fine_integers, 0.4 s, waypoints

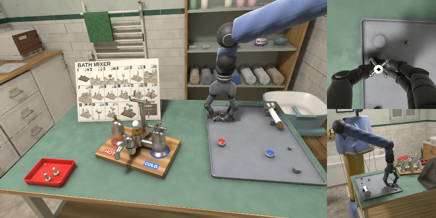R 809 -361 36, 1 0 -100, -54 -84 0, 35, tips 0 -29 176, 15 28 178, -15 28 178. Base. Camera 227 148 552, 78 -31 -54, -40 -92 -6
80925,-36100,3591,30145,-8764,133,3489,0,-2939,17623,1517,2788,17796,-1517,2813,17795,0,0,0

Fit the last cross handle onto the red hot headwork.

80896,-35651,6018,30146,-8764,143,1989,0,-1939,17323,1517,1988,17596,-1517,2113,17595,-1,-2,1
